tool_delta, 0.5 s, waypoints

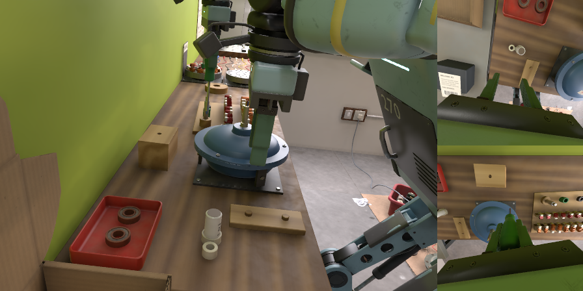R -3 145 797, 1 100 0, -17 1 99, 27. L 72 189 417, -1 100 1, 7 -1 100, 45. Base. Camera 387, 4 42 91, 100 -9 0

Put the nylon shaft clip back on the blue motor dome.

R581472500499501393473 L525498544500500590500
